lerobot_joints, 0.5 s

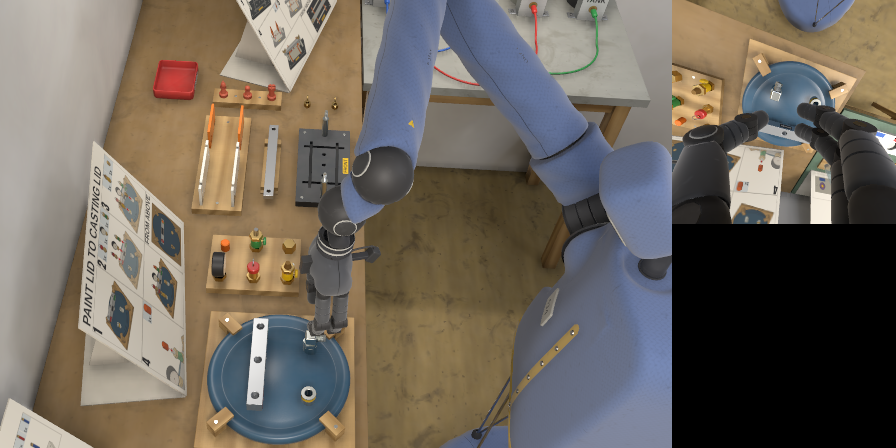R joints 131 20 -101 123 -69 29 81, 561 45 197, 8 5 -100, -42 91 1, 35, tips 0 -32 175, 15 26 177, -15 26 177. Torso joints 500. Base. Camera 467 826 1389, 6 -63 -77, -98 -19 7
{"j1.pos": 131.2, "j2.pos": 20.5, "j3.pos": -101.2, "j4.pos": 123.3, "j5.pos": -69.3, "j6.pos": 28.7, "j7.pos": 80.6, "grip.pos": 23, "thumb_x.pos": 0.0, "thumb_y.pos": -31.8, "thumb_z.pos": 175.4, "index_x.pos": 15.2, "index_y.pos": 26.0, "index_z.pos": 177.1, "middle_x.pos": -15.2, "middle_y.pos": 26.0, "middle_z.pos": 177.1, "t1.pos": 499.5, "forward.pos": 0.0, "left.pos": 0.0, "turn_left.pos": 0.0}

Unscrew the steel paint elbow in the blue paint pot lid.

{"j1.pos": 131.7, "j2.pos": 20.7, "j3.pos": -104.4, "j4.pos": 120.3, "j5.pos": -70.4, "j6.pos": 33.7, "j7.pos": 90.5, "grip.pos": 26, "thumb_x.pos": 0.0, "thumb_y.pos": -31.8, "thumb_z.pos": 176.4, "index_x.pos": 15.2, "index_y.pos": 31.0, "index_z.pos": 178.1, "middle_x.pos": -15.2, "middle_y.pos": 31.0, "middle_z.pos": 178.1, "t1.pos": 498.8, "forward.pos": 0.1, "left.pos": -0.1, "turn_left.pos": 0.0}
